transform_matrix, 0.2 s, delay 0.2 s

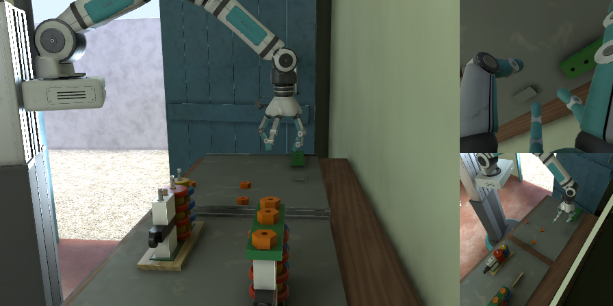R 679 -150 96, -1 0 -100, 92 -40 -1, 70, tips 0 -42 146, 112 -36 130, 25 35 146, -26 35 146, -113 -37 129. Base. Camera 213 -1340 358, 24 95 -22, 97 -25 -3
matrix: 0.398 0.917 -0.008 0.679 0.917 -0.398 -0.002 -0.150 -0.005 -0.007 -1.000 0.096; gripper: 0.070; thumb: 0.000 -0.042 0.146; index: 0.112 -0.036 0.130; middle: 0.025 0.035 0.146; ring: -0.026 0.035 0.146; little: -0.113 -0.037 0.129
base: 0.000 0.000 0.000

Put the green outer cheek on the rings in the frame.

matrix: 0.390 0.921 0.003 0.746 0.921 -0.390 -0.003 -0.077 -0.001 0.003 -1.000 0.076; ring: -0.025 0.034 0.146; little: -0.113 -0.037 0.130
